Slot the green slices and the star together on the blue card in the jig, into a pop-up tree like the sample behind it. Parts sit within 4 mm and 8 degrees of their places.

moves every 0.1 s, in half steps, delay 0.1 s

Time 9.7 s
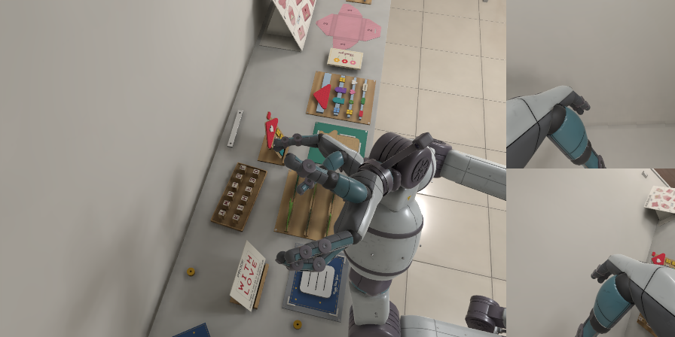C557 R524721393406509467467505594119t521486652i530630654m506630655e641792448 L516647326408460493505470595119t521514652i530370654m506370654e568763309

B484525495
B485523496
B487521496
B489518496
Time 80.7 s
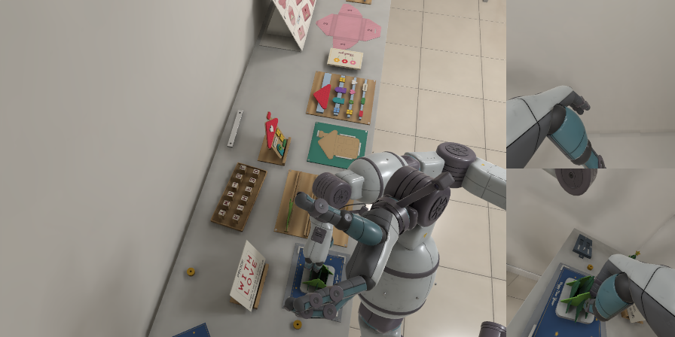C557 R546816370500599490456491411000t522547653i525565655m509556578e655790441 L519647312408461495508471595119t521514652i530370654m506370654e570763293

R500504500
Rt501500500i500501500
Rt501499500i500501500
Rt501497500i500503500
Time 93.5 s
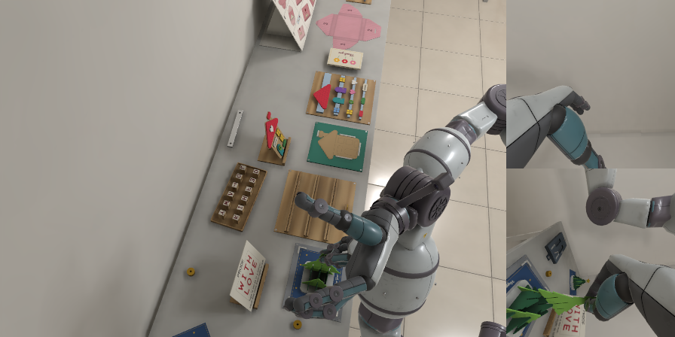C557 R549784364424564505472475407000t522549652i525565655m509556578e680749462 L519647312408461495508471595119t521514652i530370654m506370654e570763293

R500512500
R500510500
R500512500
R500512500
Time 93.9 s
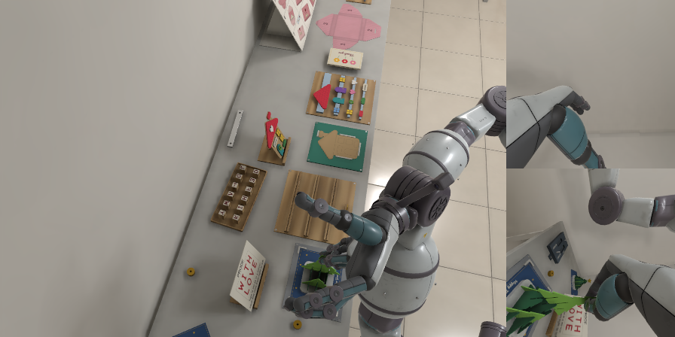C557 R549786364424564505472475407000t522549652i525565655m509556578e679751462 L519647312408461495508471595119t521514652i530370654m506370654e570763293

R500512500
R500512500
R500512500
R500512500
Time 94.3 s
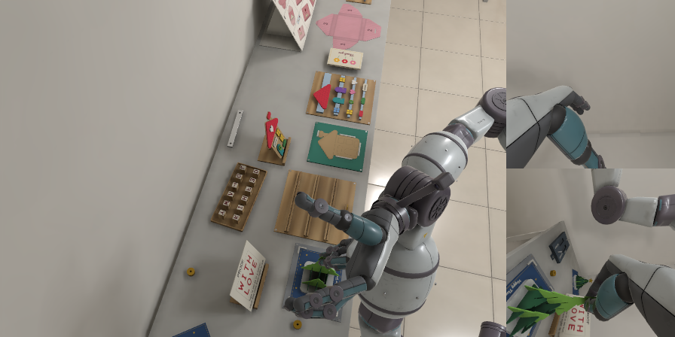C557 R549789364424564505472475407000t522549652i525565655m509556578e679754462 L519647312408461495508471595119t521514652i530370654m506370654e570763293

R500510500
R500512500
R500512500
R500512500
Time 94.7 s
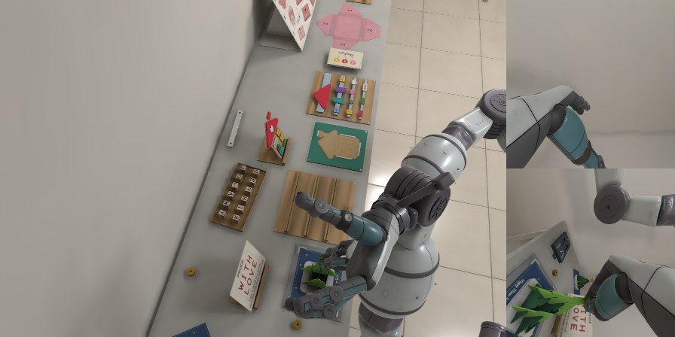C557 R549792364424564505472475407000t522549652i525565655m509556578e679755462 L519647312408461495508471595119t521514652i530370654m506370654e570763293

R500512500
R500512500
R500512500
R500510500
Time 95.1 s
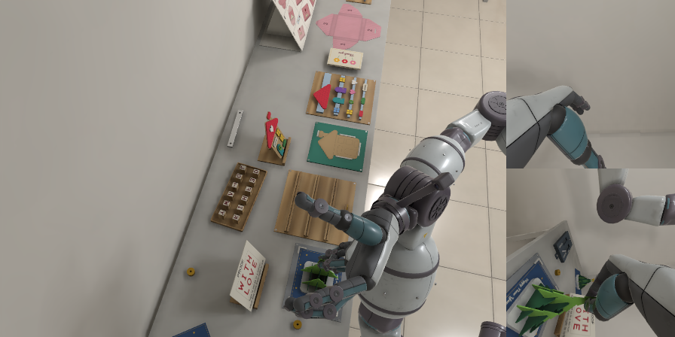C557 R549794364424564505472475407000t522549652i525565655m509556578e679757462 L519647312408461495508471595119t521514652i530370654m506370654e570763293

R500512500
R500512500
R500512500
R500510500
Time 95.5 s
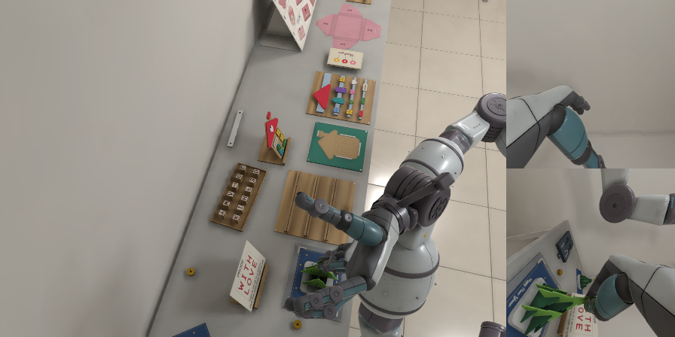C557 R549796364424564505472475407000t522549652i525565655m509556578e679759462 L519647312408461495508471595119t521514652i530370654m506370654e570763293

R500512500
R500512500
R500512500
R500512500
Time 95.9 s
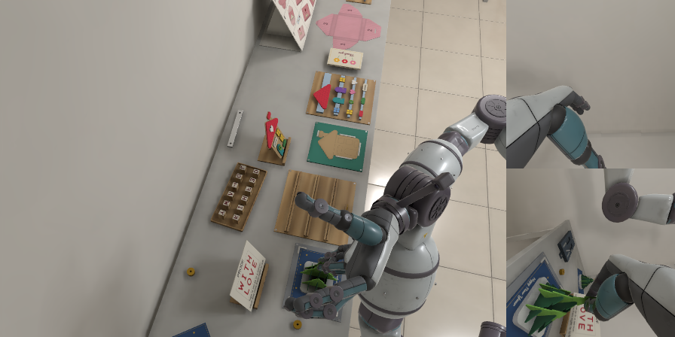C557 R549799364424564505472475407000t522549652i525565655m509556578e679761462 L519647312408461495508471595119t521514652i530370654m506370654e570763293

R500512500
R500512500
R500510500
R500512500
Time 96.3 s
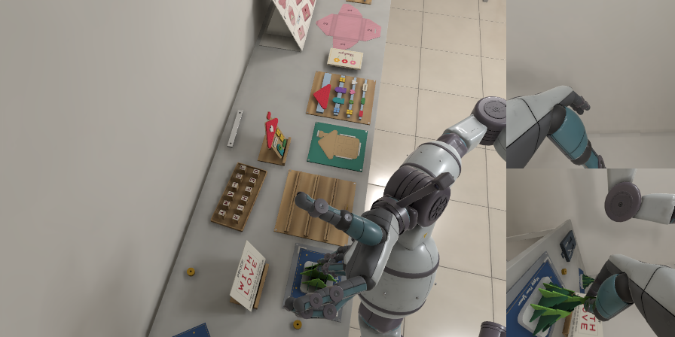C557 R549801364424564505472475407000t522549652i525565655m509556578e679763462 L519647312408461495508471595119t521514652i530370654m506370654e570763293

R500510500
hold
hold
hold
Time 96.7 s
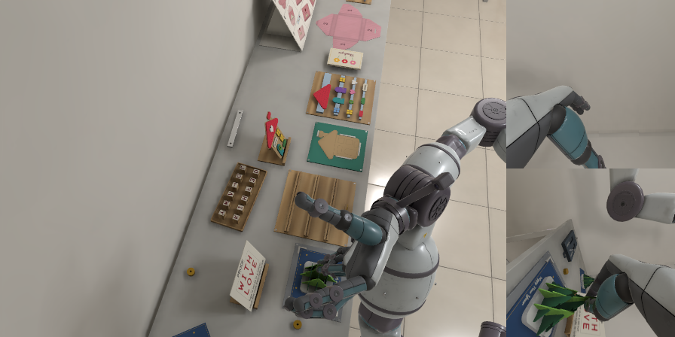C557 R549802364424564505472475407000t522549652i525565655m509556578e679764462 L519647312408461495508471595119t521514652i530370654m506370654e570763293

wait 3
Rt502506498i501494498
Rt499500500i500499500
Rt500499500i500501500
hold
Rt501500500i500501500
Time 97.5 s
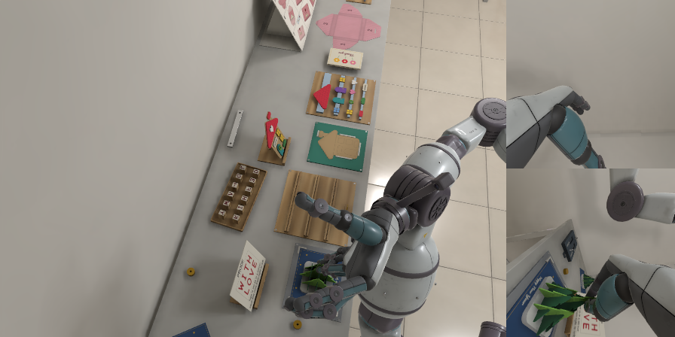C557 R549802364424564505472475407000t521547653i525566655m509556578e679764462 L519647312408461495508471595119t521514652i530370654m506370654e570763293

Rt501499500i500501500
Rt500495500i499505500m500500501
Rt500493500i499509499m500499506
Ri499507500m500499505
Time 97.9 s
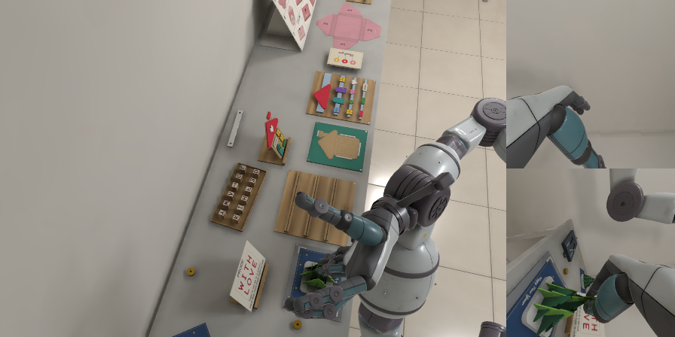C557 R549802364424564505472475407001t521543653i524571654m509556580e679764462 L519647312408461495508471595119t521514652i530370654m506370654e570763293

Rt500498500m500499509
Rm500501505
Rm500499507
Rt500501501
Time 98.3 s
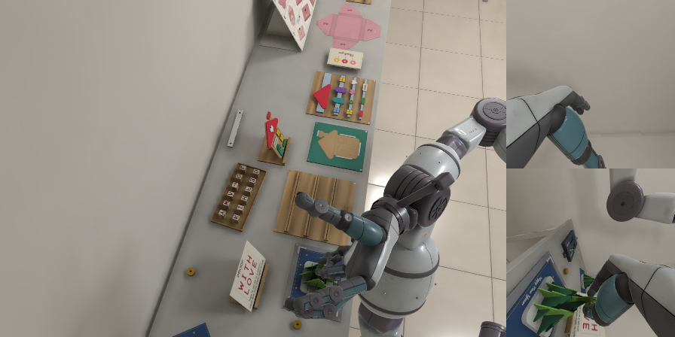C557 R549802364424564505472475407005t521540653i524575655m509555589e679764462 L519647312408461495508471595119t521514652i530370654m506370654e570763293

Rm500499504
hold
R502498499
R512488497
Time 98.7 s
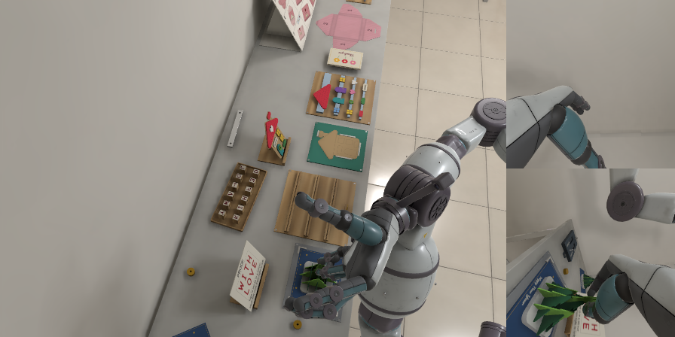C557 R549802364424564505472475407004t521541654i524575655m509554593e679764462 L519647312408461495508471595119t521514652i530370654m506370654e570763293

R526478496e514482508
R538468497495504496500e525484513
R544466503487508491500
R541472519477514486500
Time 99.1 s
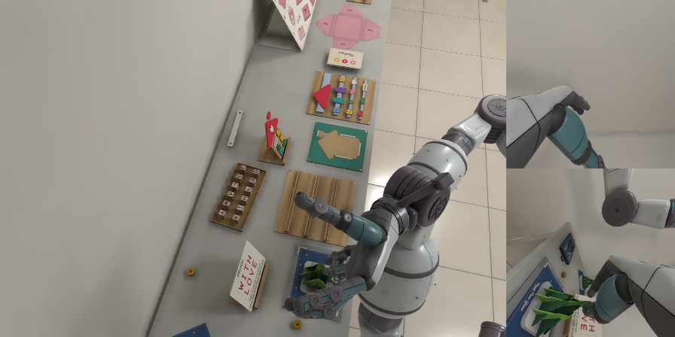C557 R554798363425566505470473408004t521541654i524575655m509554593e682762464 L518647312408460495508471595119t521514652i530370654m506370654e570764293

R533486536472516482500
R523498547469518482500
R519502549469520482500
R518506550468520480500
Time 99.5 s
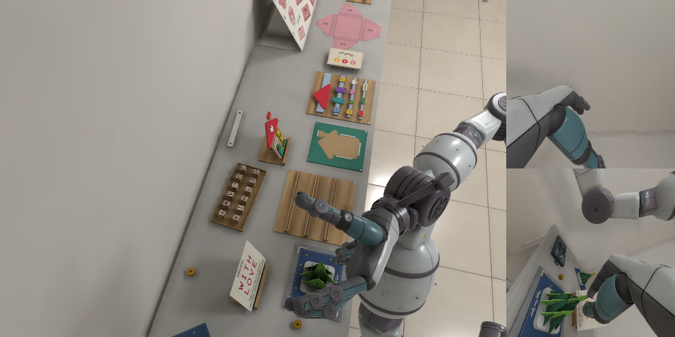C557 R562795371435576499454459421004t521541654i524575655m509554593e693765468 L519647312408460495508471595119t521514652i530370654m506370654e570764293

R517506553471520481500
R516510551471520481500
R514510552469520482500e542506511
R513512554469520482500
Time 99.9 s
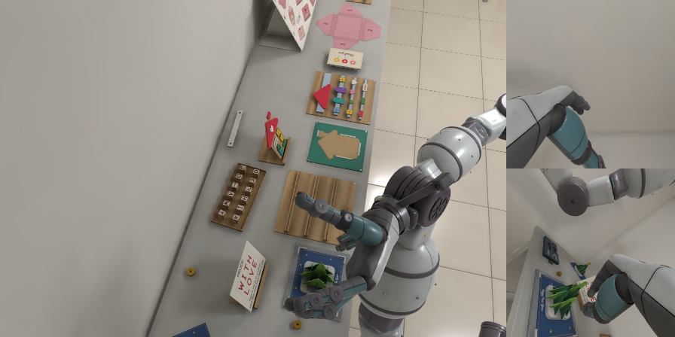C557 R566797381445583490438452438004t521541654i524575655m509554593e702767471 L519647312408460495508471595119t521514652i530370654m506370654e570763293

R513512554469518482500
R514514552469518482500
R513512554471520481500
R513514554471520481500
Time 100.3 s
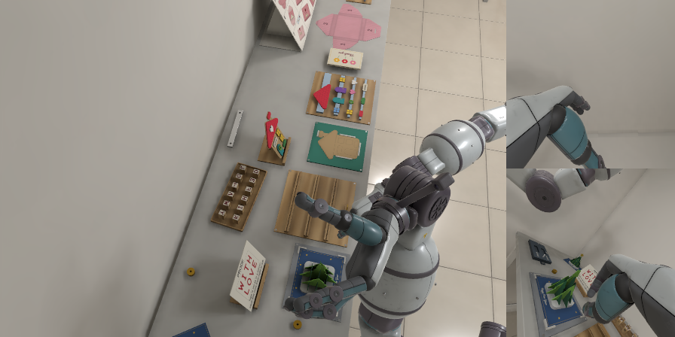C557 R569800391455587479424450458004t521541654i524575655m509554593e711769473 L519647312408461495508471595119t521514652i530370654m506370654e570764293

R510514553471520481500
R513516554469520482500e534504505
R513516554469520482500e534500505
R511516555469520482500e534500505
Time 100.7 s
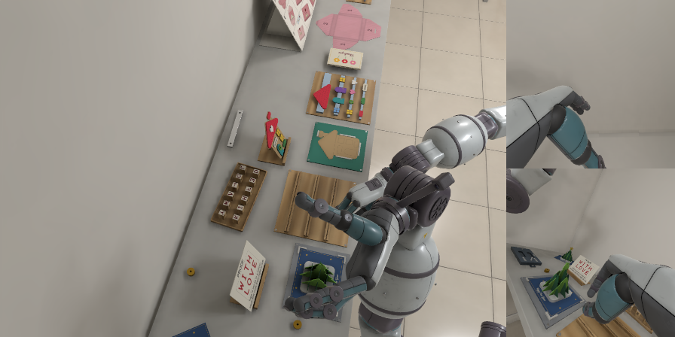C557 R571803402462586466413454480004t521541654i524575655m509554593e718770474 L518647312408461495508471595119t521514652i530370654m506370654e570763293

R512516552471520481500
R513518554471520481500
R513518554471520481500
R511520555469520482500
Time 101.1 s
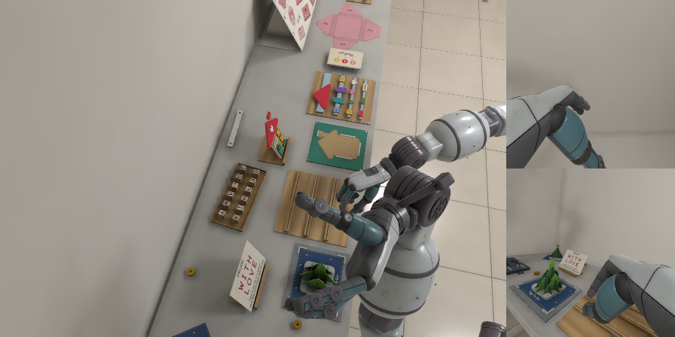C557 R574806412468582453406465501004t521541654i524575655m509554593e724771474 L519647312408461495508471595119t521514652i530370654m506370654e570763293

R512520552469520482500
R512520552471520481500
R513520554471520481500e524502501
R513522551471518481500e520498502
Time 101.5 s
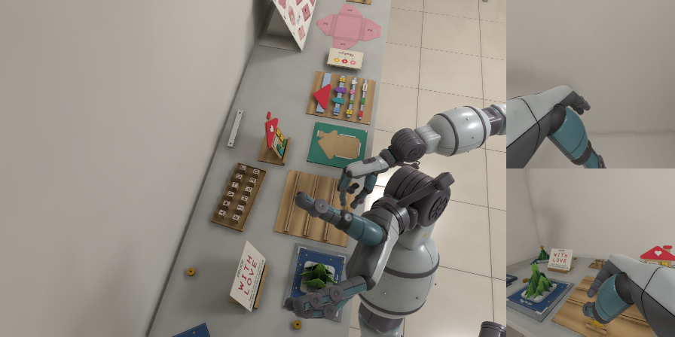C557 R577810422472575440404480521004t521541654i524575655m509554593e729772474 L519647312408461495508471595119t521514652i530370654m506370654e570763293

R513522551470520483500
R513522551470520483500
R514526552471520481500
R516524547471518481500
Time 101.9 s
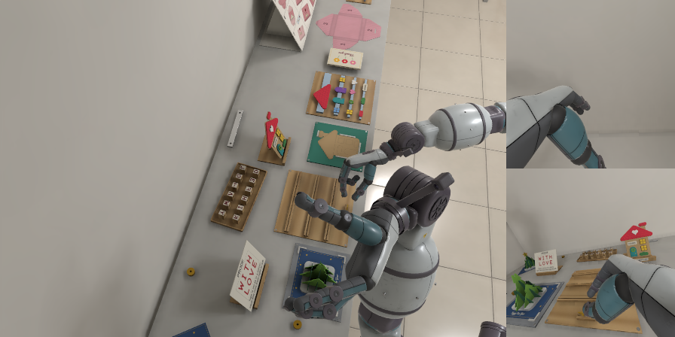C557 R579814432472565429407499536004t521541654i524575655m509554593e733773474 L519647312408460495508471595119t521514652i530370654m506370654e570763293

R514524541475516483500
R509514525485510491500
hold
R500500500500502500500
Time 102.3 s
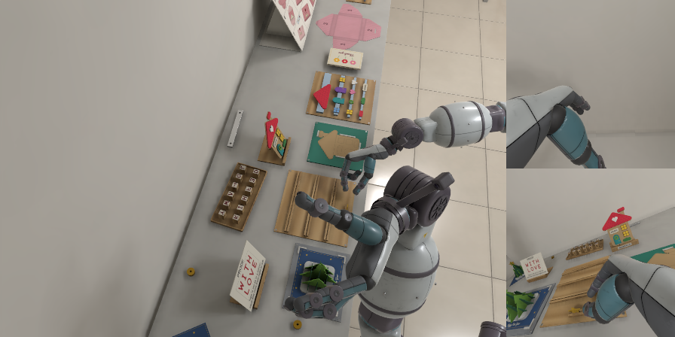C557 R581817437471558424410511542004t521541654i524575655m509554593e735774474 L519647312408460495508471595119t521514652i530370654m506370654e570763293

hold
hold
hold
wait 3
R495514484
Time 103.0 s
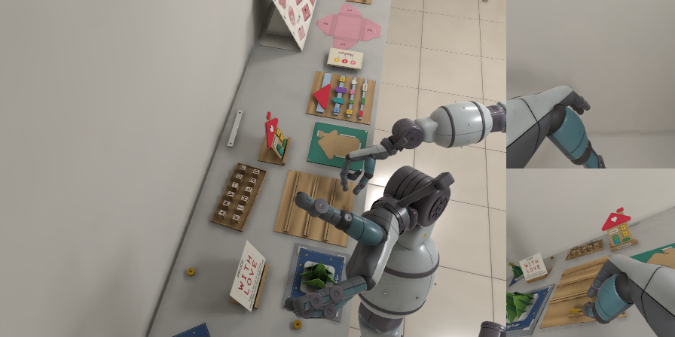C557 R581817437470558424410510543004t521541654i524575655m509554593e735774474 L519647312408461495508471595119t521514652i530370654m506370654e570763293

R488526467
R486534456e478502500
R488530458
R491524463
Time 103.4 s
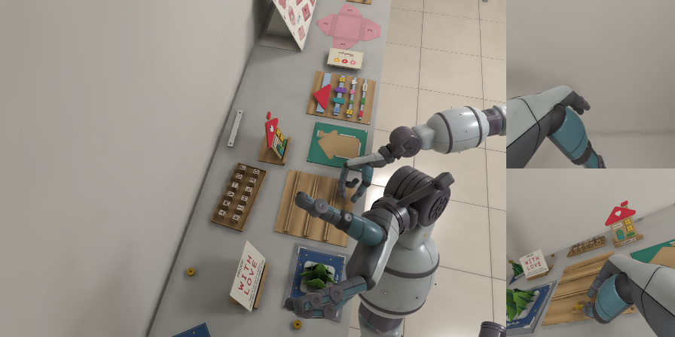C557 R579822430470558424410511543004t521541654i524575655m509554593e732775474 L518647312408461495508471595119t521514652i530370654m506370654e570763293

R493520471
R497510488
R500504496
hold
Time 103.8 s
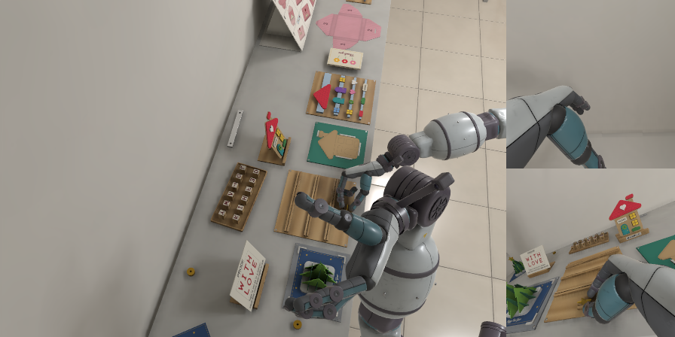C557 R578825426470558424410511543004t521541654i524575655m509554593e730775474 L519647312408461495508471595119t521514652i530370654m506370654e570763293

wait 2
Rt500504500i500497500
Rt500506499i501496500
Ri501495500
Rt500505500i501495500
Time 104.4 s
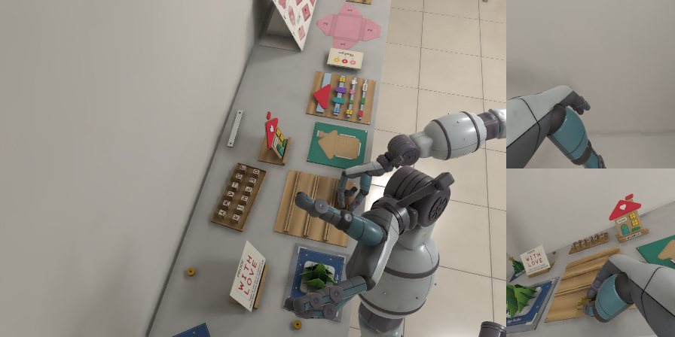C557 R578825426470558424410511543000t521545653i524572655m509554593e730775474 L519647312408461495508471595119t521514652i530370654m506370654e570763293

Ri500496500
Rt500503500i500495500
Rt500501500i500499500
Rt500505498i501496498m500500499
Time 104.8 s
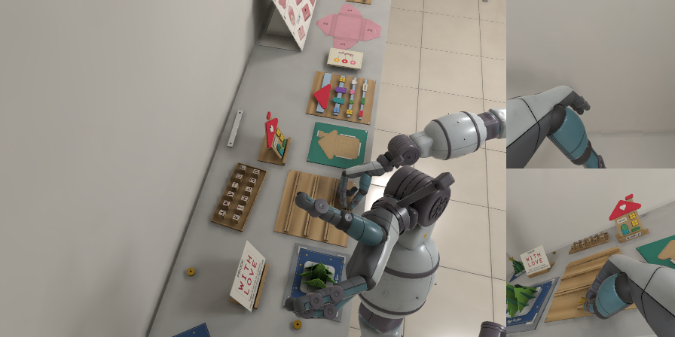C557 R578825426470558424410511543000t522548654i525568655m509554593e730775474 L519647312408460495508471595119t521514652i530370654m506370654e570763293

Rt501509497i502493497m500499496
Rt501510496i502491496
Ri501491497m500500496
Rt500507498i500494498m500500496
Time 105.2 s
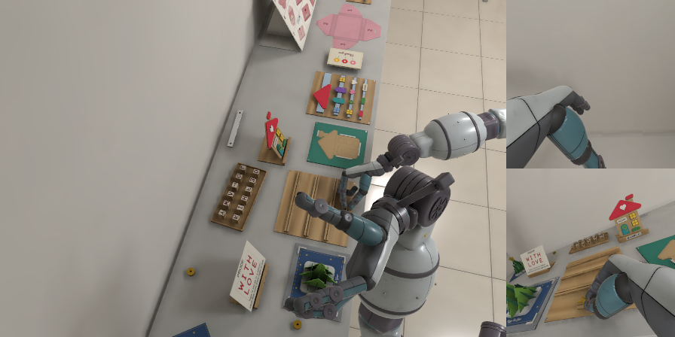C557 R578825426471558424410511543000t522549653i526567654m509553589e730775474 L519647312408460495508471595119t521514652i530370654m506370654e570763293

R498492501t500505499i500496499m500500496
R498480501m500500496
R499464498m500500496
R497450492m500500496
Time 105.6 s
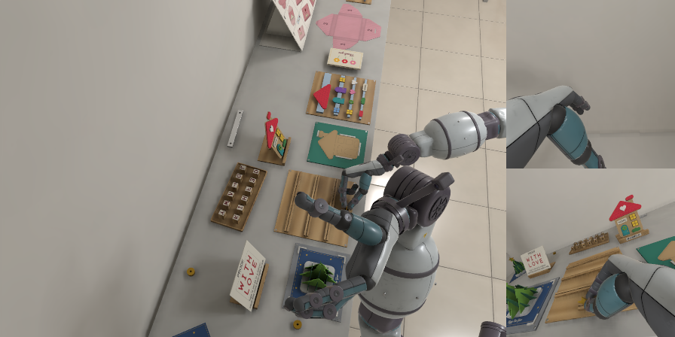C557 R578823426471558424410511543000t521549653i525567655m509554584e730774474 L519647312408461495508471595119t521514652i530370654m506370654e570763293

R488436474
R477428456t501505498i501494498m500501498e475470502
R465426434e458466501
R460432421e447470498
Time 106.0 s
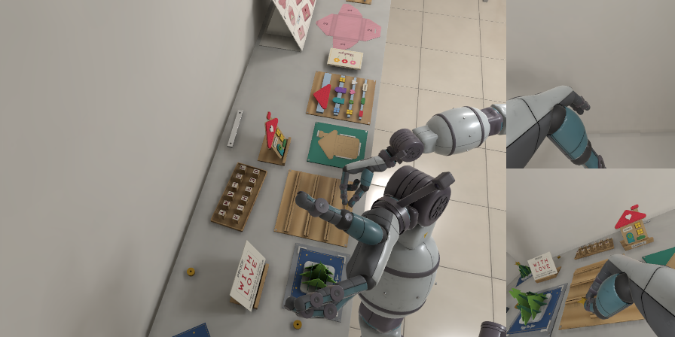C557 R576812422470558424410510543000t521549653i525567655m509554581e728771474 L519647312408460495508471595119t521514652i530370654m506370654e570763293

R457442414e438476496
R454444413t501507498i501494498m500501499e432476494
R455452410t501506498e424478489
R454454409t501505499i501495499e422480486
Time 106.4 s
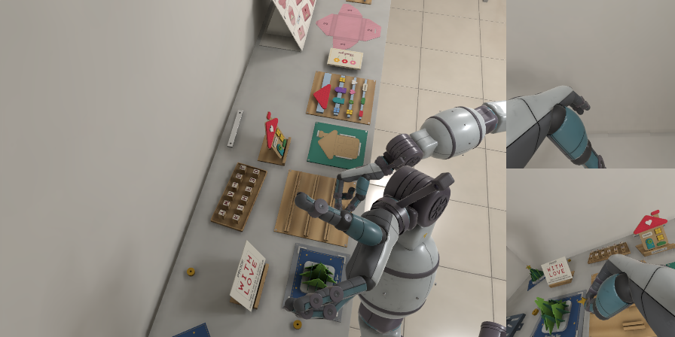C557 R566798403471558424410511543000t521549653i525567655m509555580e712764473 L519647312408461495508471595119t521514652i530370654m506370654e570763293

R454460406e420484482
R453464404e418488479
R454472409e418490476
R457480414500502500500e422494474
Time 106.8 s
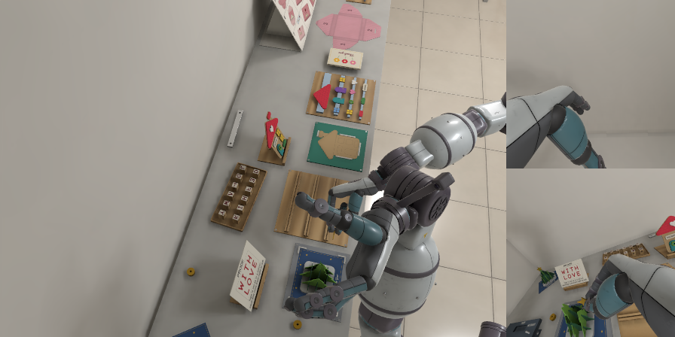C557 R557790384471558424410511543000t521549653i525567655m509556579e696761469 L519647312408461495508470595119t521514652i530370654m506370654e570763293

R462490425t502507498i501494498e432498475
R469500437t501506498e442504475
R483516461
R494526483
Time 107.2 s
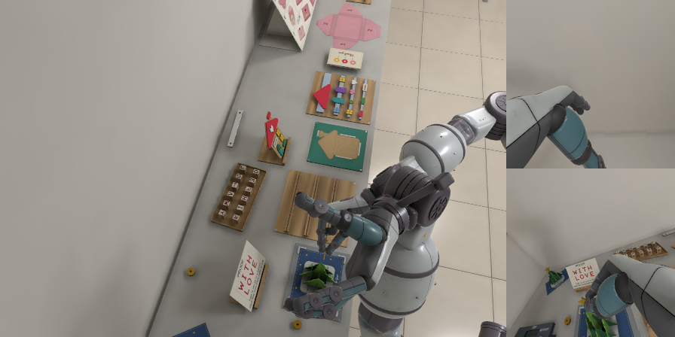C557 R550788371471558424411511543000t522549653i525567655m509556579e685761465 L518647312408461495508470595119t521514652i530370654m506370654e570763293

R499520498t501507498
Rt501506498i500495498
hold
R499500498
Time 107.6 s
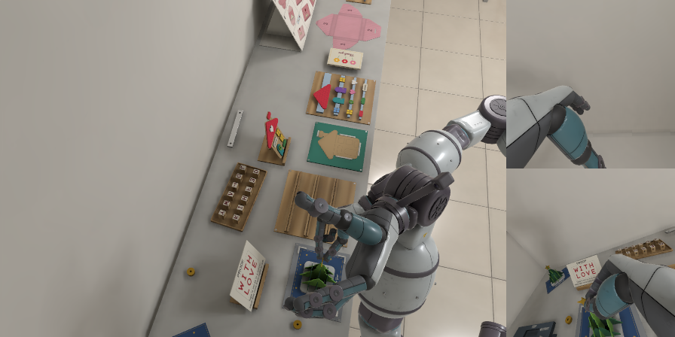C557 R549792368470558424411511544000t522549653i525567655m509556579e684764464 L519647312408461495508471595119t521514652i530370654m506370654e570763293

hold
hold
hold
hold
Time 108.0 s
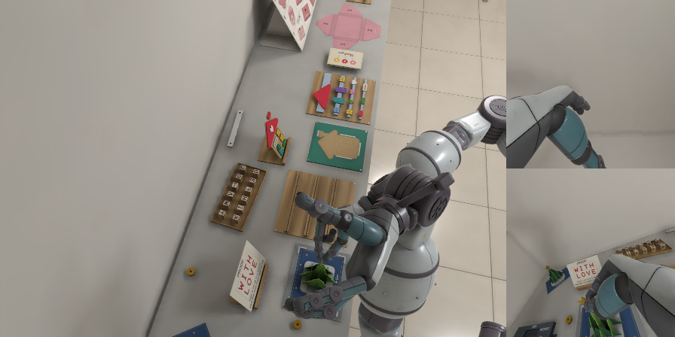C557 R549792368470558424411511544000t522549653i525567655m509556579e683764464 L519647312408460495508471595119t521514652i530370654m506370654e570763293

hold
R500502500
R500506500503500501500
R501510502
R502512499503500501500
R500512500
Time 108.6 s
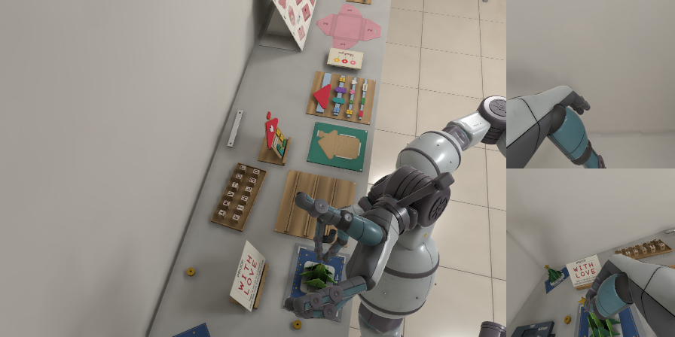C557 R549793368470559425411510544000t522549653i525567655m509556579e684764464 L519647312408461495508471595119t521514652i530370654m506370654e570763293

R500512500
R500512500
R500512500
R500512500
